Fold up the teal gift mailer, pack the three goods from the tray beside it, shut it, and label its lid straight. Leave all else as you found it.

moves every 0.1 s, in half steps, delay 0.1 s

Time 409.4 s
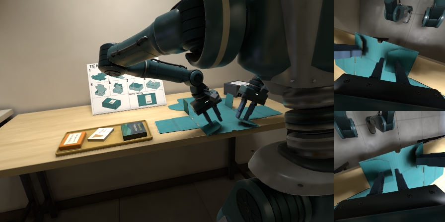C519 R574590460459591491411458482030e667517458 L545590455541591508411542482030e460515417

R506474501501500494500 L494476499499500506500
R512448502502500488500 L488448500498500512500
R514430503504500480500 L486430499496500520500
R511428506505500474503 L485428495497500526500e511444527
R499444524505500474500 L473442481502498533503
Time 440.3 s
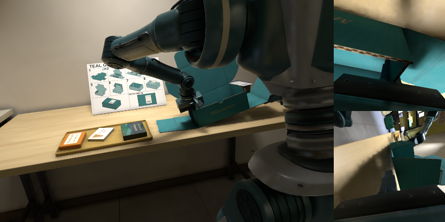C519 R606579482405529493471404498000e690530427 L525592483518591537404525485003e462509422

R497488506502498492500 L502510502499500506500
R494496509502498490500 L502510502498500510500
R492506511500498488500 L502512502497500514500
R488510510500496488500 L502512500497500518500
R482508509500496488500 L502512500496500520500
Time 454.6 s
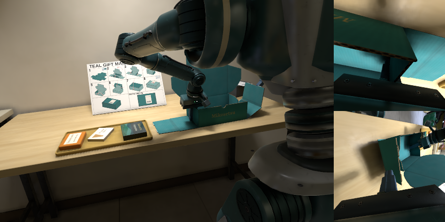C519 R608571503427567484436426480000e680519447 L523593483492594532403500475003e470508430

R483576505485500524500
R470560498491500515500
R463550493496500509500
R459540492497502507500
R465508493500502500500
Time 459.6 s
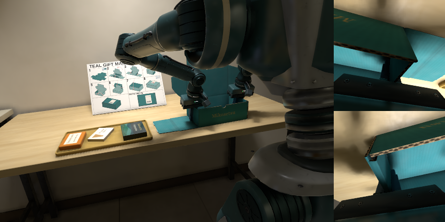C519 R580590497492595530403500475009e651510466 L523593483492594532403500475003e471508430

R501504504500500500495
hold
hold
R501508504500500500508
R502512502
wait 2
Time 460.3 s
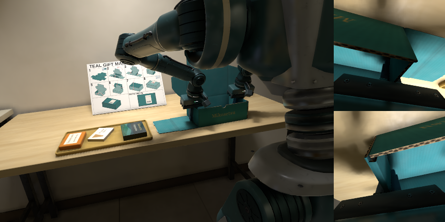C519 R580591497492595531403500475010e651510466 L523593483492594532403500475003e471508430

hold
R502514502
R502520502e494502501
R502526502
R502530502
R502532500
R502532500
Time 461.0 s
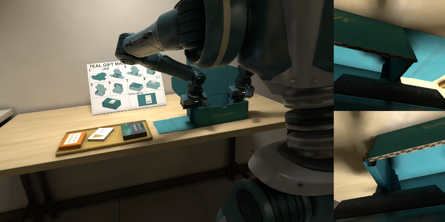C519 R580592497492595531403500475010e651511466 L523593483492594532403500475003e471508430

R502532500
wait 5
R502530502498502500500
hold
hold
R504536503498500500508
R504540503
R504542503
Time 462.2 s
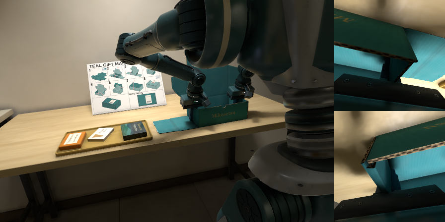C519 R580593497492595530403500475010e650511466 L523593483492594532403500475003e471508430

R504542503
hold
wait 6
R504526503
R504510503500500500510
R502500502
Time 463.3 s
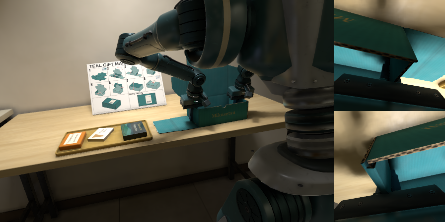C519 R580592497492595529403500475013e651511466 L523593483492594532403500475003e471508430

R501494504502500500512
R501494504
hold
hold
hold
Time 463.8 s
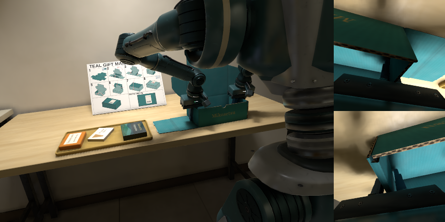C519 R581591497492595530403500475025e651510466 L523593483492594532403500475003e471508430

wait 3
R500504502
hold
hold
R498506502
R498506502500500500492
R498506502
R498506502498500500488 L500528500
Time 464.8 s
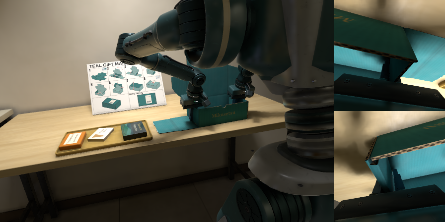C519 R580592497492595530403500475017e651511466 L523593483492594532403500475003e471508430

R498508502 L500518500
R500508502500502500490 L500508500500500500521
L500504500
L500500502502500500521
R498506502500500502500 L502492500
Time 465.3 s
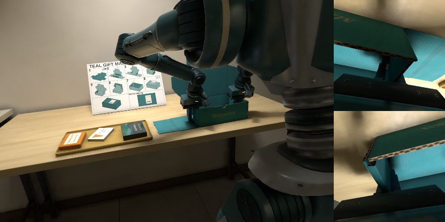C519 R580592497493595530403501476009e651511466 L523592483492595531403500475027e471508430

L503482496
L505454487e489470496
L506428477e483452493
L507416473
L506418471499500496500
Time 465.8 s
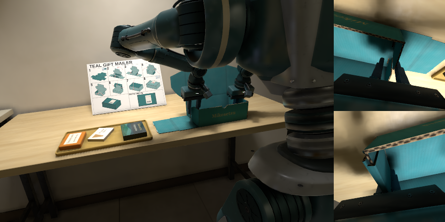C519 R580592497493595530403500476009e651511466 L524578479492594533403500475030e467499428

L499434461497502481500
L493452450498506467493
L488464445498508457500
R502506500500500502500 L487468442497508451485
R511506504498500508500 L485470442498508447500
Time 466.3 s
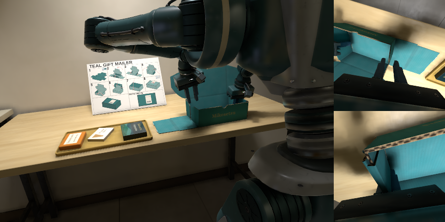C519 R580592497492595530403500476009e651511466 L522564465522593530406529480014e450496407

R525506509497500514500e539494489 L484474444500508447493
R533506510497500516500e548494485 L488488455502508447500
R537504511497500516500 L492504466502506447495
R535504511497500516500 L494520480504502448500
R533504510497500516500 L494534491506500448500
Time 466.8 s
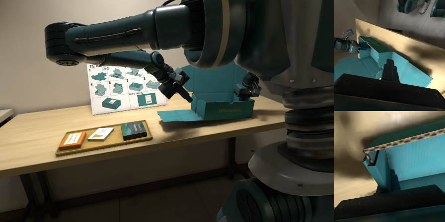C519 R587592499480594527404486476009e663510462 L520562454566570528431571486000e441502380

R533504510497500516500 L491542494507500451500
R531502510497500514500 L491540494507502452500
R531502510497500514500 L495536495507502452500e510560490
R529502510497500514500 L496532499509500455500e516572491
R521500506498500510500 L497526516507500465500e522574502
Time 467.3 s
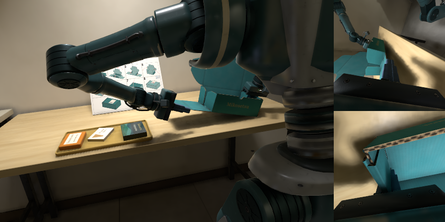C519 R595592501467591523407473476009e673510456 L517572453590532531469595491000e443517376

L503516539504502480500e524566521
L508510556502504490500e526556535
L510508567500504498500e529550542
L505504568500504500500e532546547
L497500567500506500500e533540549
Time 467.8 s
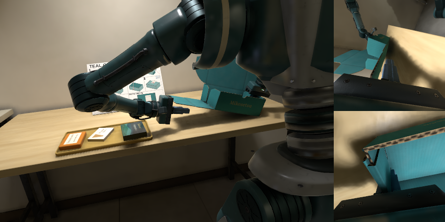C519 R597592501466591523407471476009e674510455 L519575468593522528479598494000e451532385

L489498567500506500500e537536554
L487496567500506502500e540532557
R500502500500500498500 L493490546500506500500e529520540
R500502500501500494500 L502482521500502498500
R498502498502500488500 L503484505501500496500
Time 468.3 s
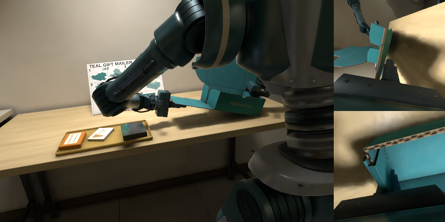C519 R597592501468592524407473476009e673510456 L517573481595521523479598495000e459539396

R498504498505500485500 L502492500501500496500
R498504498505500485500 L504500501
R500504500505500485500 L506504501500498502500
R500506498505500483500 L508506502498500508500
R498506498506500481500 L508508502497500514500
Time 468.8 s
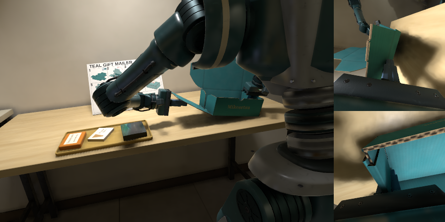C519 R596592501480594527404486476009e669509459 L518573481595523524478597494000e459539396

R500506500505500485500 L507506503498500512500
hold
R502506500 L500500500
hold
hold
R502506500502500492500 L506506501498500508500
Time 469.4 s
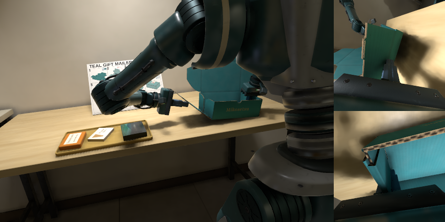C519 R596592501485595528403492476009e667509460 L519573481593528523473596494000e458537397

R502508500502500488500 L513512505495500517500
R500510500504500489500 L519512506494500523500
R500514498502500490500 L523510506493500527500
R500518498e487502506 L529498508493500527500
R502524498e496504501 L535486511493500527500
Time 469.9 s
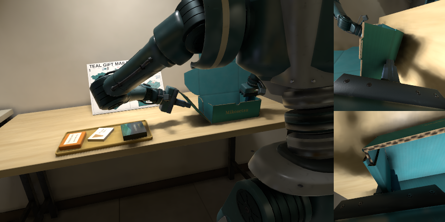C519 R595592501493595530403500476009e663508462 L523575483586546522455589489000e457532401

Re498508500 L539484511494500523500
R502526498500500500500 L539486511494500519500
L507500503
L467518494501500496500
L441536487502500488500
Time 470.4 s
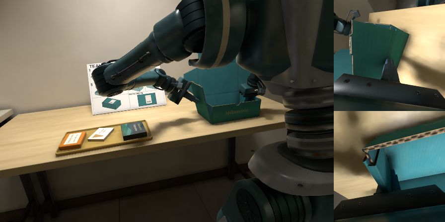C519 R595592501492595530403500476009e663508462 L529573484577560520441580486000e456528404

L439544486502500488500e493516470
L443540487
L441530487500500498500
L430508485500500502500
L418478482497500507500
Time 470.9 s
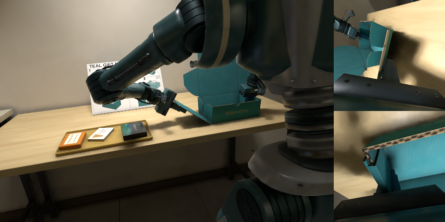C519 R595592501493595530403500476009e663508462 L513582480581554521447584487000e454530397

L422460481495500515500
L436454484496500520500
L465446489499500528500
L503442496501498539510
L528438501502498545509
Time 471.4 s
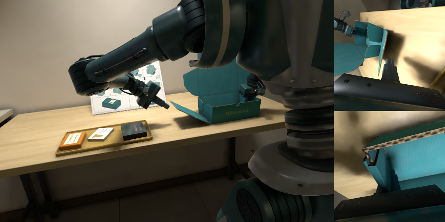C519 R595592501493595530403501476009e662508462 L497570475569570520432572485000e446517391

L538440503502498545514
L549460507504496545500e505466540
L565486512503492547513e519478563
L578508517503490547500e536494586
L588524521505490546509e557504605
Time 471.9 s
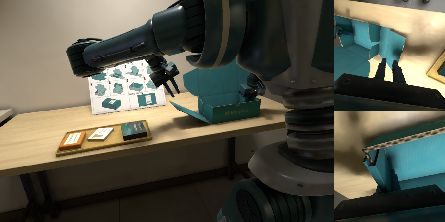C519 R595592501493595530403500476009e662508462 L511559476531591526408536483022e450510404

L589530523507490546500
L587530523508490544510
L583534522504492533500
L577538521503496519500
L552530514501498506500
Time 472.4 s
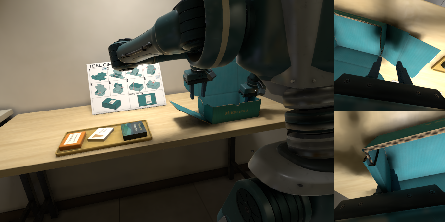C519 R595592501493595530403500476009e663508462 L534567481494594532403502476040e473514430

L519514506
L502504502500500500500
L500502502
hold
L501526504
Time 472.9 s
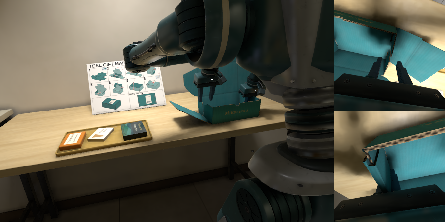C519 R595592501493595530403500476009e663508462 L539570482492594533403500476040e475515431

R502526498500500502510 L499556506e505518497
R502526498500500502505 L499574506500502500500
L499578506
L499566504
L500550502500502500497
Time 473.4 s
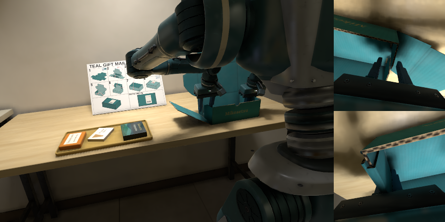C519 R595593501492595529403499476014e662508462 L538586483492594533403500477040e478523430

L500536502
R506518501 L500530502500500500496
L501522506
L500518510
L497518514
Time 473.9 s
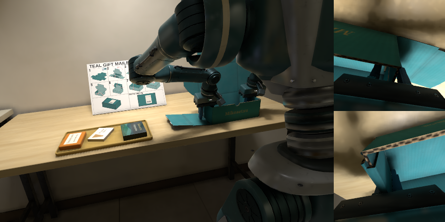C519 R595593501492595529403499476014e662508462 L538592484492594533403500477035e479525430

L495516513
L495512513508500502500
L495508513515500505492e498500500
L493506515519498506500
L495504515521498506465
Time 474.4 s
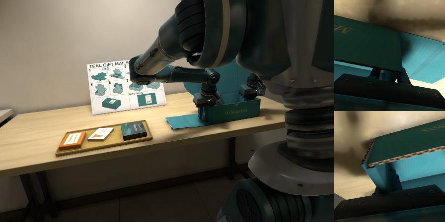C519 R595593501492595529403499476014e662509462 L538592487492592538403500478035e479525430

L494506511515500505500
hold
hold
hold
hold
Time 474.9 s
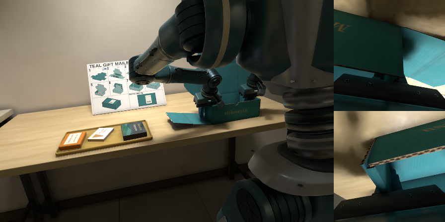C519 R595593501492595529403499476014e662509462 L538591488490589545403500478014e478525430

hold
hold
L497514504
L498516502498500500500
L498518498493500497500
L499522494487498495500
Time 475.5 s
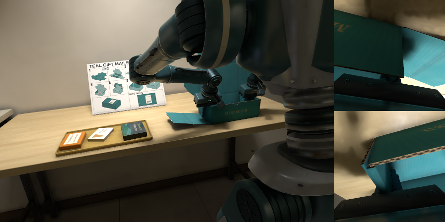C519 R595593501492595529403499476014e662509462 L538591488489589544403500477003e479525430

L500524492483500495500
L500528490483500495500
L500530488483500495500
L500534488485502495500
L500536488
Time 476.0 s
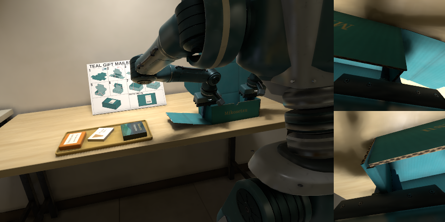C519 R595593501492595529403499476014e662509462 L538592487491593536403500477003e479525430

hold
hold
R504520501 L498534489
R504524501502500498486
hold
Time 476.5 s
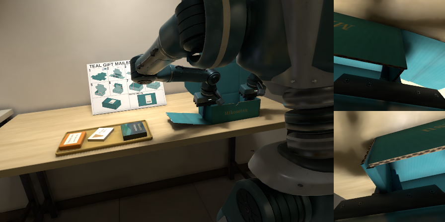C519 R595593501492595529403500476011e662509462 L538592487492593535403500477003e480525430

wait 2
L500532492
L499522494496500499500
L500512498498500500517
L500504500500500500500
L500498502502500500524
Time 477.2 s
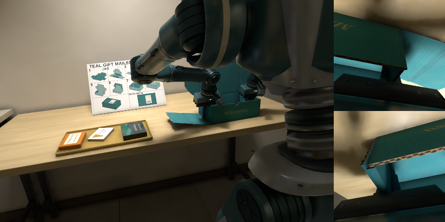C519 R595593501494595530403501476009e662509462 L538592487492594534403500477011e480525430

hold
hold
hold
L500496500
L504470491e489480502
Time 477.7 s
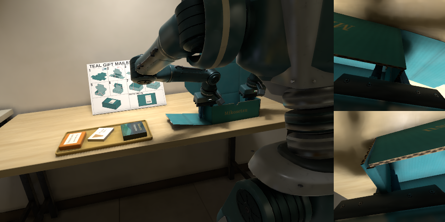C519 R595593501493595530403501476009e662509462 L538592487492593535403500477030e479525430

L506440481e483468503
L507424475e483464503
L505422474498500498500e482466501
L490424478496502491500e464464487
L468430484493504482496
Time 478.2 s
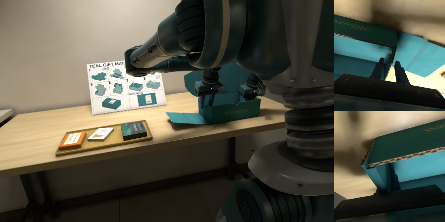C519 R595593501493595530403501476009e662509462 L539574481493593535403502478030e473516430

L441434491489506471500
L421444497487508463490
L409460499488510457500
L407478496491508453492
L401494495493506450500
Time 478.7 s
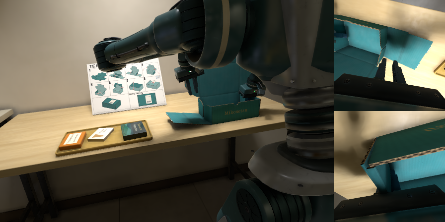C519 R595593501493595530403501476009e662509462 L520559478525593525406530483014e452511408

L401506495495506450497
L411524495497506451500
L425542498498506449495
L441564499500504449500
L456574498501502453500
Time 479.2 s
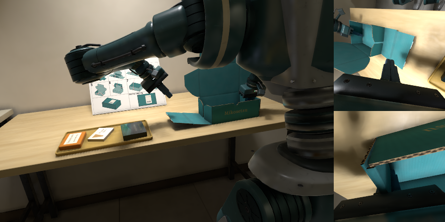C519 R595593501493595530403501476009e662509462 L497564477567572520429569486000e447518392

L478552500502500470500
L494520501
hold
hold
hold
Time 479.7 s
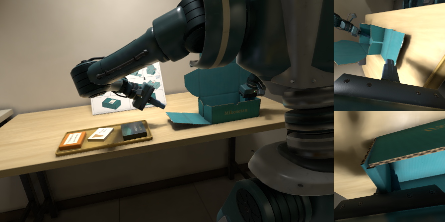C519 R595593501493595530403501476009e662509462 L493573476579558520443581487000e449523392

hold
L501502504
L501502506498500500500
L501502504
hold
hold
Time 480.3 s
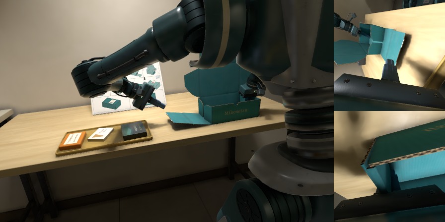C519 R595593501493595530403501476009e662509462 L493573476579558519443581486000e449523393

hold
R502520500500500508500 L500500502503500486500
R502518502498500512500 L497494504508500471500e508518502
R502514502497500514500 L497492504509500465500
R500512502497500514500 L497492504509500465500
R500510502497502514500 L500496502506500479500
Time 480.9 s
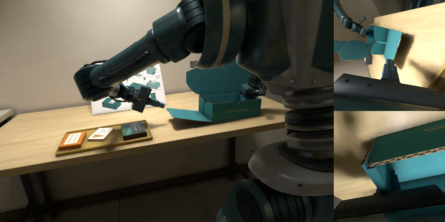C519 R596593501486595528403493476009e666509460 L492571477589540522461592491000e451528393

R499508504497502514500
R497504504497502514500
R497502504498502512500 L504502503
R500502502500502508500 L527512507
R500502500501500504500 L555520513
